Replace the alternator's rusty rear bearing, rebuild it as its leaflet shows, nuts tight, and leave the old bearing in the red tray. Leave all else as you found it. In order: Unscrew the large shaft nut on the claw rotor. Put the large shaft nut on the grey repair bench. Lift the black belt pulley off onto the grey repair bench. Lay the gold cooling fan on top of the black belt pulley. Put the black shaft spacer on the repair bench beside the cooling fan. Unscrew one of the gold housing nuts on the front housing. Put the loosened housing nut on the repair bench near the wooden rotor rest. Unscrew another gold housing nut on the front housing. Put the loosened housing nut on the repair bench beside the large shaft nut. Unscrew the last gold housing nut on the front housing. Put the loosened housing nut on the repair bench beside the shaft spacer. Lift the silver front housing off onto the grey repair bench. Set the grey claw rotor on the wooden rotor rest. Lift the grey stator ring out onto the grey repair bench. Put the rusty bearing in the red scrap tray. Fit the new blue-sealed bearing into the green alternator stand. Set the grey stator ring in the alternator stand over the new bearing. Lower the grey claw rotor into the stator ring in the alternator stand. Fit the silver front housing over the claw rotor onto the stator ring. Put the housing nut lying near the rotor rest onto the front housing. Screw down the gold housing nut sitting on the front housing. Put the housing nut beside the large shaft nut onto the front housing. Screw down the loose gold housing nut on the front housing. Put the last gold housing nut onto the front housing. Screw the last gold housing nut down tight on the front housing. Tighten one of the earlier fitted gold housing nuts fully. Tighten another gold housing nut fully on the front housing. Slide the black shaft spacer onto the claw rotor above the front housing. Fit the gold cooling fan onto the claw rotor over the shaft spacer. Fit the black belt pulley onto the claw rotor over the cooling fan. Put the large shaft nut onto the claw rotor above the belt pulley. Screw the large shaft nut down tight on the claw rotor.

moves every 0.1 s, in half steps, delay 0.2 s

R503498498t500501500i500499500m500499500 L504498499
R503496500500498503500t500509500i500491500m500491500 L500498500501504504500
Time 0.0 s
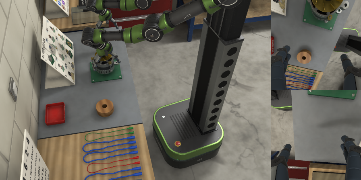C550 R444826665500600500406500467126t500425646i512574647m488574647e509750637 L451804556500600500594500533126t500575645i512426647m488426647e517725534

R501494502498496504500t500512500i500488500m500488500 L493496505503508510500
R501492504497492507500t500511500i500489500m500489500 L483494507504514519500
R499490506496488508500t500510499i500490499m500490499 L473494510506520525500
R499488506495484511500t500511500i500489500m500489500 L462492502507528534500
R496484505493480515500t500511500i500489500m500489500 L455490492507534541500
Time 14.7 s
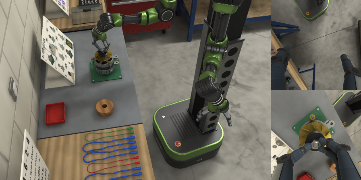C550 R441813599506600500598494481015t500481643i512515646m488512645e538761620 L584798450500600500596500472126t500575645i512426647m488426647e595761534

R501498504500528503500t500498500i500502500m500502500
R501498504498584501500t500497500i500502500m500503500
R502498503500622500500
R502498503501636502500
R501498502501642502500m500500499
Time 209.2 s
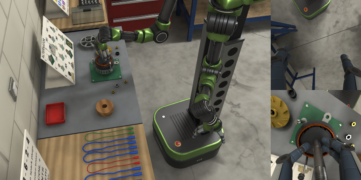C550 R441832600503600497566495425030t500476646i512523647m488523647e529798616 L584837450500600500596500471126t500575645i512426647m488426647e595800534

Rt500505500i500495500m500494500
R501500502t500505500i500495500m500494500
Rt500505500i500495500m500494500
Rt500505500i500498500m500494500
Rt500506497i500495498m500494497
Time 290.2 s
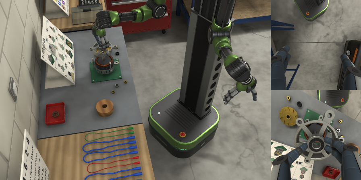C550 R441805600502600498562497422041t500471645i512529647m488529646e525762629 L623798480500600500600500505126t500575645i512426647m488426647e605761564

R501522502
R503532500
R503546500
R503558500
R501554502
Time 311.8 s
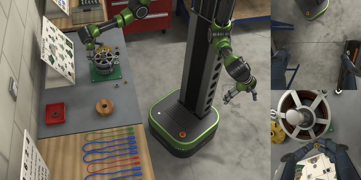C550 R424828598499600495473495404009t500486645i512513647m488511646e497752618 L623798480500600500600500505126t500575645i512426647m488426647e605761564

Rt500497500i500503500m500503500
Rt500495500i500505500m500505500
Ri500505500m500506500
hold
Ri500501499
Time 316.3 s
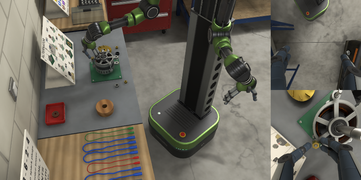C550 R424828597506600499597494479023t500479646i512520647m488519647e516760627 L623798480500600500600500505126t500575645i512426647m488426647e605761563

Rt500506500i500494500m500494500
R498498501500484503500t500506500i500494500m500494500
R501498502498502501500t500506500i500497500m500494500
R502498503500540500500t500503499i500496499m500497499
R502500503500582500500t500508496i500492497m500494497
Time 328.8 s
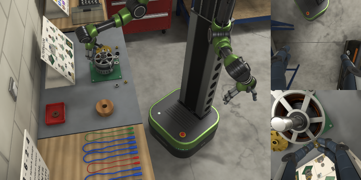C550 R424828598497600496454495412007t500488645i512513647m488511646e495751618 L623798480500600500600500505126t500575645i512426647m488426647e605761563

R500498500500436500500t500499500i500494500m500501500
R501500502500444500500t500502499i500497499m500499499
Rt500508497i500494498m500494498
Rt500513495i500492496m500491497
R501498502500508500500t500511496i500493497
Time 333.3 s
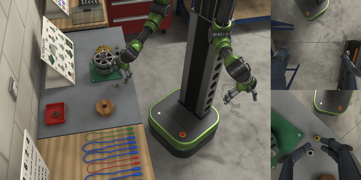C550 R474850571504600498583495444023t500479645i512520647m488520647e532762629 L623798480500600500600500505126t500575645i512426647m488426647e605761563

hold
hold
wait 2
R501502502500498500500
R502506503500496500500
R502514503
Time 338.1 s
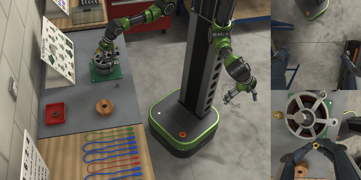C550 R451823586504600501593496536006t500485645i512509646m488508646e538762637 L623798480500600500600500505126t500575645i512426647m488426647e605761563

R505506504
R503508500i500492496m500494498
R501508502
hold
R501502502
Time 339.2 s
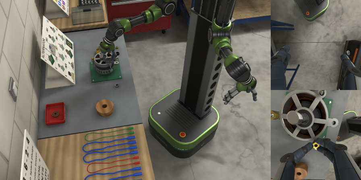C550 R452826586504600501593495536006t500485645i512509646m488509647e539762637 L623798480500600500600500505126t500575645i512426647m488426647e605761563

R501506502502540499500
R498504501500580500500
R498500501500614500500t500510496i500491496
R497500502501630502500
R497500502501636502500t500509497i500492497
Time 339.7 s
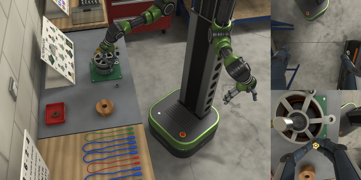C550 R452827586506600500600494500006t500485645i512508646m488508647e537762636 L623798480500600500600500505126t500575645i512426647m488426647e605761563

R498500504501638502500t500510496i500491496m500493497
R499500506501640502500t500511496i500490496m500491497
R501500504501640502500t500512495i500488495m500490496
R501498504501640502500
R502498503502636499500t500510496i500490496m500492496
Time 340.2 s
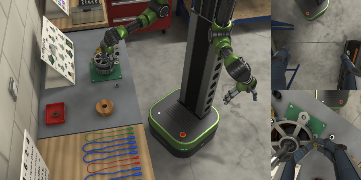C550 R452827586502600495553495415006t500486644i512509646m488509647e527762628 L623798480500600500600500505126t500575645i512426647m488426647e605761563

R502498503502602499500t500504499i500496499m500497499
R502498503500554497500t500499500i500501500m500501500
R500500503499486498500t500498500i500502500m500502500
R498500501499424498500t500497500i500502500m500503500
R499500498500384500500t500496500i500503500m500504500
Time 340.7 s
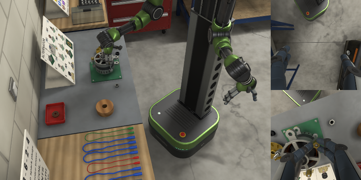C550 R452827586499600495496495400009t500484645i512511646m488510647e520760623 L623798480500600500600500505126t500575645i512426647m488426647e605761563

R500500500500364500500t500494501i500508500m500510500
R500500500500360500500t500494500i500508499m500510499
R500500500500358500500t500498501i500506500m500506500
R497498500500358503500i500502500m500502500
R500498500498358501500t500502500m500499500
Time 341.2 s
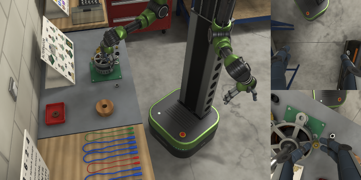C550 R452827586505600497578494437025t500478645i512519646m488520647e530762630 L623798480500600500600500505126t500575645i512426647m488426647e605761563

R500498500498364501500t500501500
R500498500500370503500
R497498500498396504500t500505500i500496500m500495500
R497498500498438504500m500495500
Rt500505500i500496500m500495500
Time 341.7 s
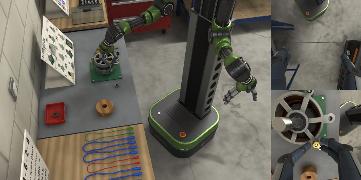C550 R452827585506600502596494528022t500480646i512519646m488519647e537762636 L623798480500600500600500505126t500575645i512426647m488426647e605761563

R501500502498492501500t500505500i500496500m500495500
R501500502500518500500t500505500i500501500m500495500
R501500504500558500500t500505500i500501500m500495500
R501500504500596500500t500501500i500499500m500499500
R502500506500622500500t500506497i500494498m500496498
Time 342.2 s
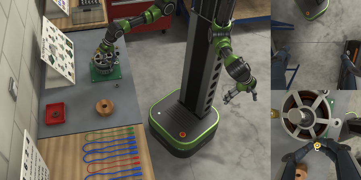C550 R451827585505600502596495529011t500487646i512517647m488512647e538762636 L623798480500600500600500505126t500575645i512426647m488426647e605761563

R502500506500634500500t500510495i500491497m500493497
R502498506501640502500t500513494i500491497m500492496
R503498505501642502500t500514494i500491497m500492497
R503498505501644502500t500514494m500492497
R505498504501644502500
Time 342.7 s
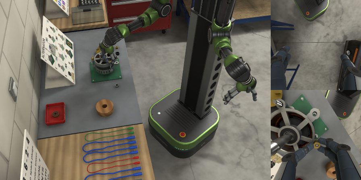C550 R451828586504600496579494439008t500488645i512515646m488510646e530762631 L623798480500600500600500505126t500575645i512426647m488426647e605761563

R507498503502642499500i500491497
R506496501502628499500t500509496i500494498m500495498
R506496501502584499500t500502499i500499499m500499499
R503496500502542499500t500499500i500501500m500501500
Rt500498500i500502500m500502500
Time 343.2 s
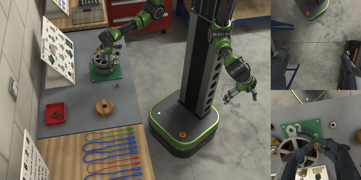C550 R452828587499600495496495400008t500487645i512515646m488511646e520760623 L623798480500600500600500505126t500575645i512426647m488426647e605761563

R503498500t500497500i500503500m500503500
Rt500495500i500505500m500507500
Rt500494500i500504500
Ri500501500
R500500500498498501500t500498500
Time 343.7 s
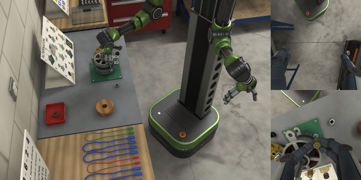C550 R452827587499600496490496401020t500481645i512520646m488517646e519760623 L623798480500600500600500505126t500575645i512426647m488426647e605761563

R500498500498466501500m500501500
R500498500500422500500
R500498500500384500500
R498498501500366500500
R498498501500360500500
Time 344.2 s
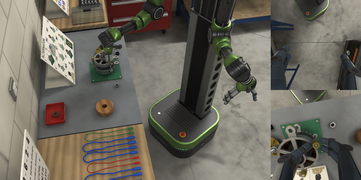C550 R452827586501600495526495403023t500479645i512519646m488519646e523761625 L623798480500600500600500505126t500575645i512426647m488426647e605761563

R500498500501360502500
R500498500500360503500
R500500500500360503500
R500500500500362503500
R498498501500368503500
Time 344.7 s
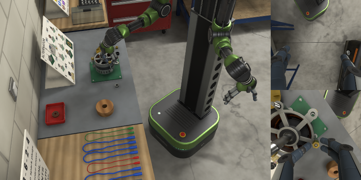C550 R452827586506600499596494472022t500480645i512519646m488519646e534762634 L623798480500600500600500505126t500575645i512426647m488426647e605761563

R497496500498392504500t500505500i500496500m500496500
R496498501498432504500
Rt500505500m500496500
R500500503500492500500t500505500i500496500m500496500
Rt500505500i500501500m500496500
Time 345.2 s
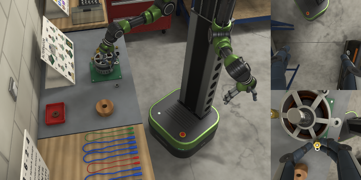C550 R451827585504600502592496540015t500484645i512517646m488516646e538762637 L623798480500600500600500505126t500575645i512426647m488426647e605761563

Rt500505500m500495500
R501498502500518500500t500502499i500498499m500499499
R502500503500556500500t500505497i500494499m500496498
R503500505500592500500t500506497m500495498
R502500506500620500500t500507497
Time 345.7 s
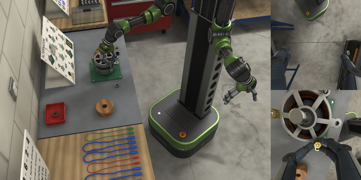C550 R451827585505600502595495530010t500487645i512516646m488513646e538762636 L623798480500600500600500505126t500575645i512426647m488426647e605761563

R502498506500634500500t500509496i500496498m500495498
R502498506501640502500t500510496i500495498m500495498
R503498505501642502500t500511495i500494498m500494498
R505498504503642500500t500512495i500492498m500493498
R505498504502644499500t500513494i500491497m500492497
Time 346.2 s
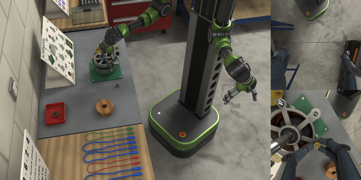C550 R451828586504600496580494441009t500488645i512515646m488512646e531762631 L623798480500600500600500505126t500575645i512426647m488426647e605761563

R506498501502644499500
R506498501502632499500t500509496i500494498m500495498
R506498501502590499500t500503499i500498499m500499499
R503498500502536499500t500499500i500501500m500501500
R502498499500466497500t500498500i500502500m500502500
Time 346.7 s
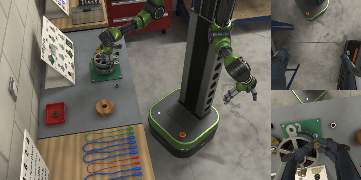C550 R452828587499600495497495400009t500487645i512515646m488512646e520760624 L623798480500600500600500505126t500575645i512426647m488426647e605761563

R500498497500410497500t500497500i500504500m500503500
R500498497500376500500t500495500i500505500m500506500
R500498500500362500500t500495500i500503500
R498498501501360502500t500496500
R498498501501358502500m500502500
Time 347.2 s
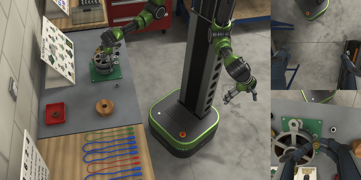C550 R452828586503600495551494414020t500481645i512519646m488517646e526762627 L623798480500600500600500505126t500575645i512426647m488426647e605761563

R498498501500358503500
R500498500498360501500
R500498500498366501500
R500498500500374503500t500502500i500498500m500499500
R498498501498408504500t500504500i500496500m500497500
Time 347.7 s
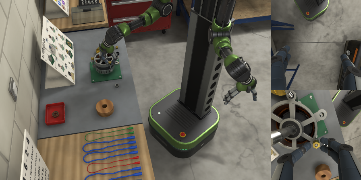C550 R452827586507600500600493500023t500479645i512520646m488519646e536762635 L623798480500600500600500505126t500575645i512426647m488426647e605761563

Rt500504500
R498498501t500504500i500496500m500497500
Rt500504500i500496500m500497500
R501500502500530500500t500504500i500501500m500497500
R501500504500570500500t500504500i500501500m500497501
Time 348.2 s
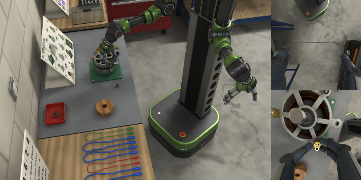C550 R451827585504600502592495539014t500484645i512516647m488515646e538762637 L623798480500600500600500505126t500575645i512426647m488426647e605761563

R501500504500606500500t500499500m500496501
R502500506500628500500t500501500i500499500m500501500
R501500504501638502500t500507497i500495498m500497498
R501498504501642502500t500513495i500491497m500493496
R501498504501642502500t500514493i500490496m500491496
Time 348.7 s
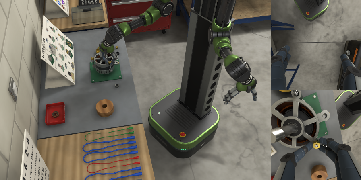C550 R452828586506600498595494470012t500486646i512515646m488513646e534762634 L623798480500600500600500505126t500575645i512426647m488426647e605761563

R502496503501642502500t500513494
R504496502501642502500
R506496501500642500500
R504496499502616499500t500506498i500496499m500496499
R503496500500572497500t500501500i500500501m500500501
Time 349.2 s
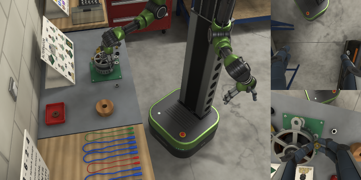C550 R452828587500600495522495403007t500488644i512513645m488511645e523761625 L623798480500600500600500505126t500575645i512426647m488426647e605761563

Rt500499500i500502500m500502500
Rt500497500i500503500m500503500
Rt500497499i500504499m500504499
hold
Rt500498500m500502500
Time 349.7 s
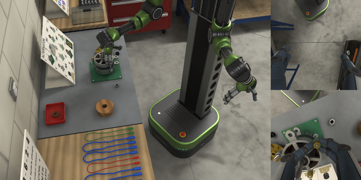C550 R452827587499600495490495401013t500485645i512516646m488514645e519760623 L623798480500600500600500505126t500575645i512426647m488426647e605761563

Rt500497501i500501501m500502501
R502500499500492500500t500496501i500501501m500503501
R502500499500454500500i500501501
R500500500500410500500m500502501
R500498500500376500500
R498498501500364503500
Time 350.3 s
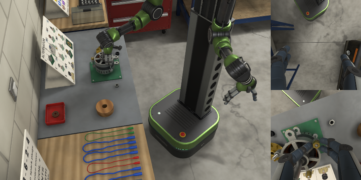C550 R452828586501600495504495400021t500481645i512519646m488518646e521761624 L623798480500600500600500505126t500575645i512426647m488426647e605761563

R498498501500360503500t500499500
R500498500500358503500
R500498500501358502500
R500498500500360503500
R500498500498366501500
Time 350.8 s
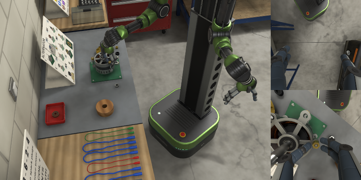C550 R452828586505600497586494450022t500480645i512519646m488519647e532762633 L623798480500600500600500505126t500575645i512426647m488426647e605761563

R498498501498372501500t500501500i500499500m500498500
R497498500498404504500t500504500i500496500m500495500
R496498501498444504500m500495500
Rt500504500i500496500m500495500
Rt500504500i500501500m500495500
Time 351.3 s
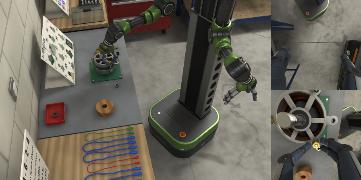C550 R451828585505600502593495535018t500482645i512517646m488516647e538762637 L623798480500600500600500505126t500575645i512426647m488426647e605761563

R501498502500500500500t500504500i500501500m500495500
R501498502500502500500t500504501m500500499
R501500502500530500500t500504500m500500499
R501500504500568500500t500501500i500499500m500497499
R501500504500602500500t500503498i500496499m500493499
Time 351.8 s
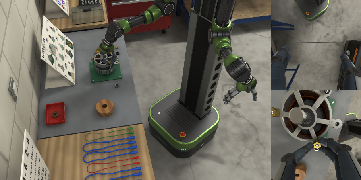C550 R451827585504600502592495539011t500487646i512517647m488513647e538762637 L623798480500600500600500505126t500575645i512426647m488426647e605761563

R502500506500624500500t500505497i500495498m500492498
R502500506501636502500t500506497m500495498
R502498506501642502500t500508497i500496499m500495498
R503498505501644502500t500509496i500496499m500495498
R503498505501642502500t500511496i500495499m500493498
